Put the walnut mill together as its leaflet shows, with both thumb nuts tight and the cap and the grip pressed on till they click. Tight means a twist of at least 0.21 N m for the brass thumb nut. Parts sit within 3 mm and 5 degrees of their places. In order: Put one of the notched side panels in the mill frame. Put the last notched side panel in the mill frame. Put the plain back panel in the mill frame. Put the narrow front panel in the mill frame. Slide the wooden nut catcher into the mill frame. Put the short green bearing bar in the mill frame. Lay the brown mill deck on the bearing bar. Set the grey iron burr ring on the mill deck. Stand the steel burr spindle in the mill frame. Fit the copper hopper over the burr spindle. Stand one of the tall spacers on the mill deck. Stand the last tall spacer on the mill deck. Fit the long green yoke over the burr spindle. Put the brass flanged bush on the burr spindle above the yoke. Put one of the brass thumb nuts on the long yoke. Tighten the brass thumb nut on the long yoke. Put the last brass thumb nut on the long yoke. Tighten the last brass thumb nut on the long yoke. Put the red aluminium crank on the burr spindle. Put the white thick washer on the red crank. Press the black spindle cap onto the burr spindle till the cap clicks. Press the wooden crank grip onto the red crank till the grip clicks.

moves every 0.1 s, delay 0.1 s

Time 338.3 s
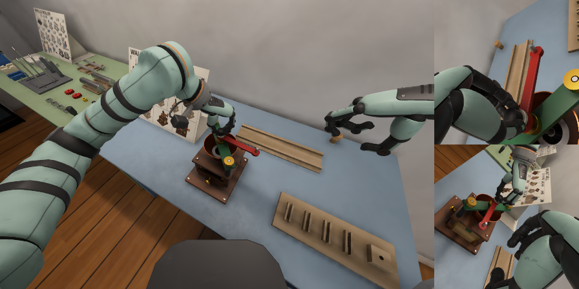C553 R556547288499600500423500564020t514517591i514562591m505537562e631519229 L504573317501600502404501473011t513474604i518451604m503450605e419565299 E500543

hold
L499504500t502475489
L499500500
L498497500
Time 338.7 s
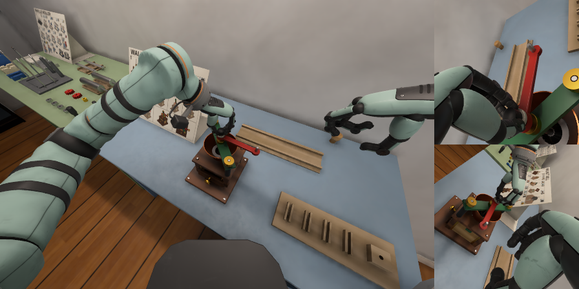C553 R556547288499600500423500564020t514517591i514562591m505537562e631519229 L504573318501600502404502474010t513473604i517451604m503450605e419565299 E500543

hold
L499498499
R499498498
Lt501478491i500513495m501511495
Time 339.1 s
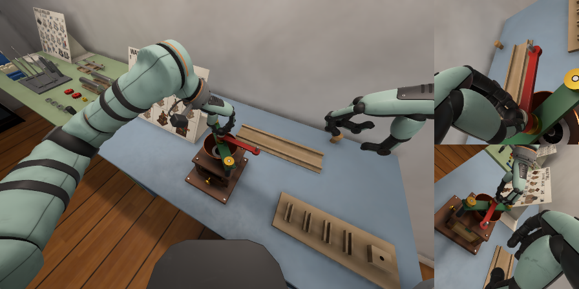C553 R556547287499600500423500564020t514517591i514562591m505537562e631519229 L504573317501600501404501474010t513473604i517451604m503450605e419564299 E500543

Lt500486495i500508497m501507497
Lt500495499i500503499m500502499
Lt500501500i499499500m500499500
Lt500501500i499499500m500499500
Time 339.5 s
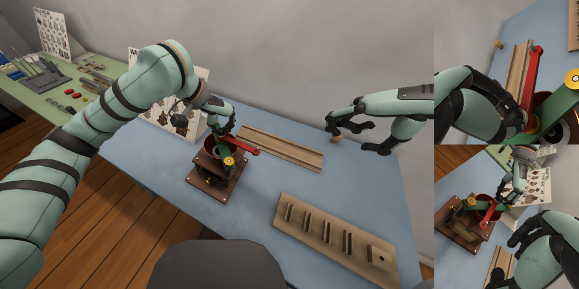C553 R557547287499600500423500564020t514517591i514562591m505537562e631519228 L504573317501600501404501474011t513474604i518450605m503450605e419564299 E500543

Lt500501500i499498500m500498500
Lt500502500i500498500m500498500
Lt500505500i500494500m500493500
Lt500508500i500490500m500490500
Lt500506500i500490500m501493500
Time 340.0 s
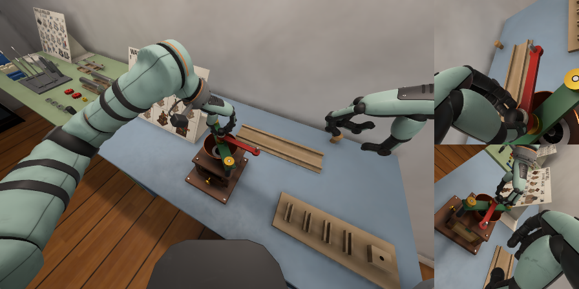C553 R557547287499600500423500564020t514517591i514562591m505537562e631519228 L504573317501600501404501474021t513478604i517445605m503444605e419564299 E500543

Lt500503500i500496500
L499498499
L499494499
L499490499
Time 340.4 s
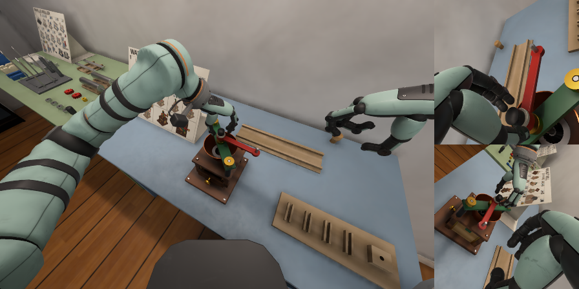C553 R557547287499600500423500564020t514517591i514562591m505537562e631519228 L504572317501600501404501474031t513482604i517439605m504439605e419564299 E500543

L499488499
L499488499
hold
L499497499
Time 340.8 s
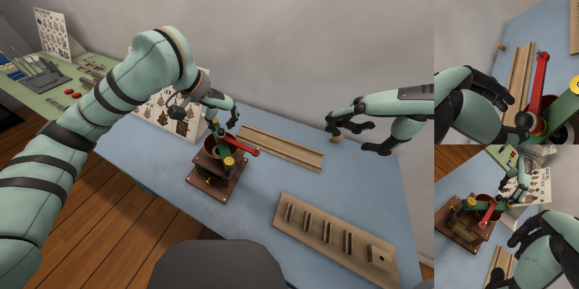C553 R557547287499600500423500564020t514517591i514562591m505537562e631519228 L504568317501600501404501474031t513482604i517439605m504439605e419560300 E500543

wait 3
Rt500498503i500503505m500500504
Rt500491510i500512511m499504519
Rt500481513i501521513m498523537
Rt501476510i503523508m498543538
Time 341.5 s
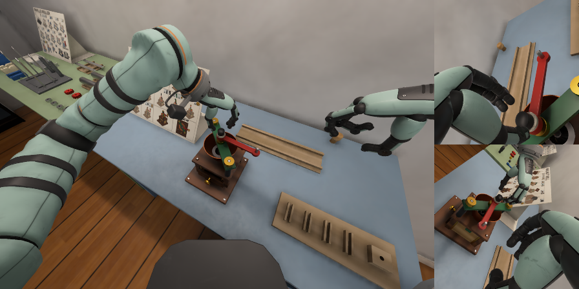C553 R557547287499600500423500564021t514516592i513563594m505537564e631519228 L504568317501600501404501474031t513482604i517439605m504439605e419560300 E500543

Rt500480504i504515502m499545525
Rt499489499i504507499m500531508
Rm500518500
Ri501501500
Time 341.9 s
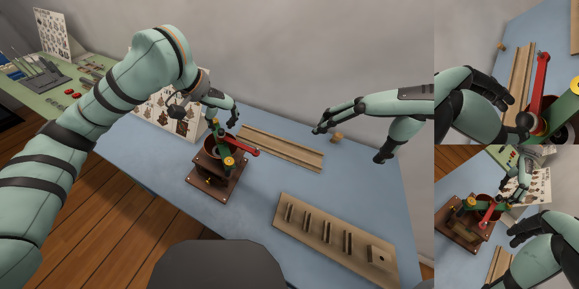C553 R557547287499600500423500564081t514491604i517588604m503581606e631519228 L504568317501600501404501474031t513482604i517439605m504439605e419560300 E500543

Rt499499500
hold
hold
R512509510500502499500t500508501i500497501m500497500 L499486498t500497500i500502500m500503500e503493502
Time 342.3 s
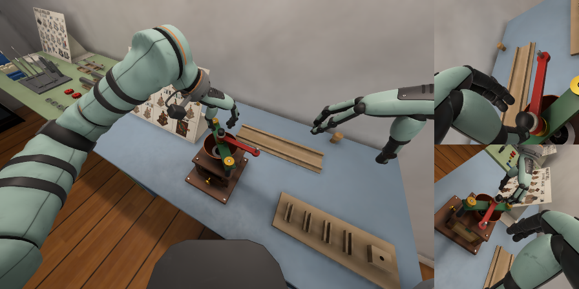C553 R557547287499600500423500564081t513489603i518589604m503589605e631519228 L504568317501600501404501474031t513482604i517439605m504439605e419560300 E500543

R525520521500505499500t500512501i500492501m500491500 L499474498t500495500i500504500m500505500e505484504
R531525525500506500500t500512501i500489501m500487500 L500471499m500505500
R533527527501506500500t500513500i500488500m500487500 L500473499t500496500i500504500m500505500
R534527528501507499500t500505500i500489500m500489500 L499482499t500496500i500504500m500505500
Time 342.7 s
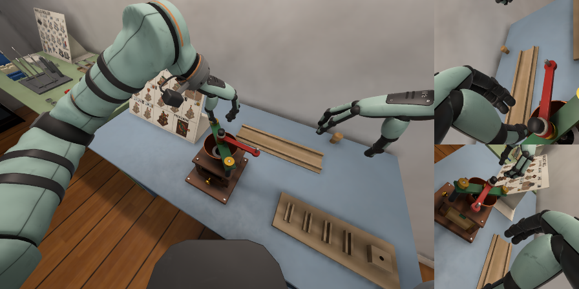C553 R566555295499600499427500568070t513499604i518581606m503582605e631519226 L504560317501600501404501474024t513479604i517442605m504443605e420554301 E500543

R534527528501507499500t500505500i500496500m500495500 Lt500496500m500505500
R533527528501507499500t500501500m500499500 Li500504500m500505500
R533527528501507499500t500507500i500498500m500499500 Lt500496500i500504500m500505500
R534527528501507499500t500502500i500498500m500498500 Lt500496500m500505500
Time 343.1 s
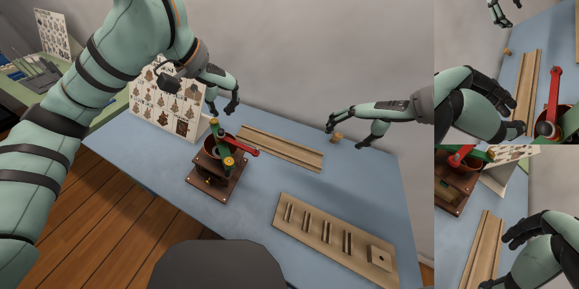C553 R581568308499600499434500575054t513506604i518573606m503572605e631520227 L504556317501600501404501474015t513475604i517446605m504448605e420551302 E500543

R534527528501507499500t500504500 Lt500496500i500504500m500506500
R534527528501507499500t500499500i500499500 Lt500496500i500504500m500506500
R534527528501507499500 Lt499496500i501504500m500505499
R534527528501507499500 Lt499496500i500504500
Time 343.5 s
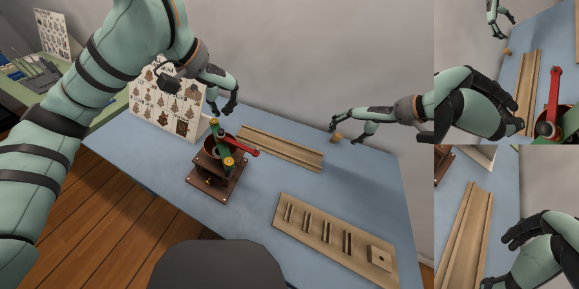C553 R596580321499600499442500582049t513510604i518571606m503571605e632522234 L504556317501600502404501474005t513470604i517451605m504455606e420551302 E500543

R534527529501507499500 Lt500496500i500504500m500502500
R534528529501506499500 Lt500495500i500504500
R534527529501507498500 Lt500498500m500499500
R534527528501507498500e495516530 Lt500495498i500503499m500502499
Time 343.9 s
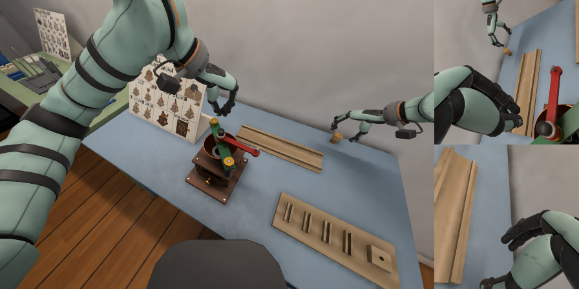C553 R611593334499600499450500587050t513509604i518571606m503571605e632528245 L504556317501600502404501474000t513466605i518455605m504458605e420551301 E500543

R533527528501507499500 Lt501488496i499508497m500504498
R531525527501506499500 Lt502482492i499511495m500506497
R528522523501506499500 Lt501490497i499506498m500503499
R516512514 Lt501498499i500502499m500501500
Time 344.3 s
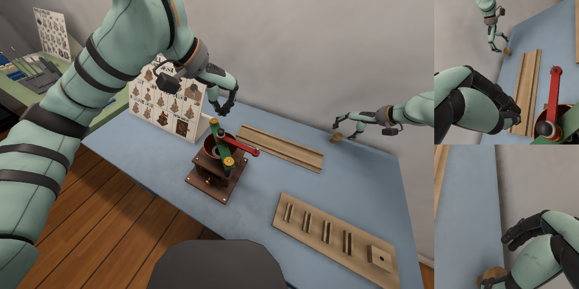C553 R626606346500600499459501591050t513509604i518571606m503571605e629536258 L504555317501600502404501474000t512463604i518457605m503459605e420550301 E500543

Lt501499499i500501499
Li500502499
R499497499
hold
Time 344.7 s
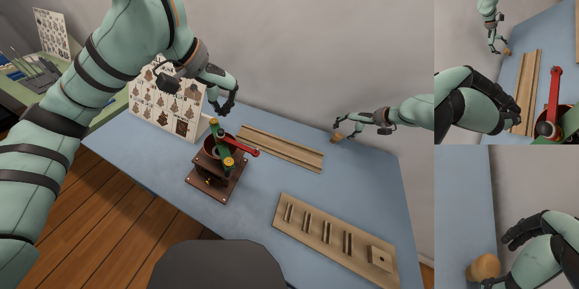C553 R631609350500600500462500592050t513509604i518571606m503571605e628540262 L504555317501600502404501474000t512464604i518456605m503459605e420550301 E500543

R499500499
R500506500
R500512500
R499514500
